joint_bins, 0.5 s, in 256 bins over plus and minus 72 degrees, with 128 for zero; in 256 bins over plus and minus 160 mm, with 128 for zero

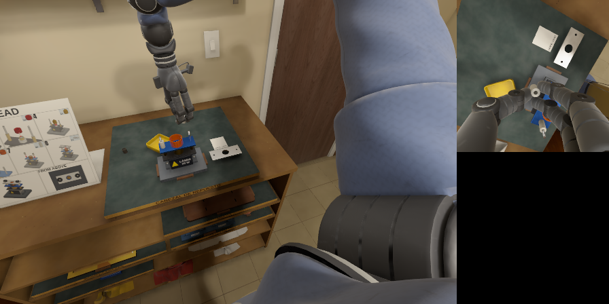R joints 129 39 -123 113 -76 26 -28, 694 -248 190, -5 -4 -100, -99 -11 5, 2, tips 0 -12 177, 15 16 179, -15 8 177. Torso joints 629. Base. Camera 123 -52 588, 58 -41 -70, -57 -82 0

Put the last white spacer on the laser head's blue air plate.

138 130 126 143 132 132 140 0 128 128 128 128 128 128 128 128 128 127 128 128 128
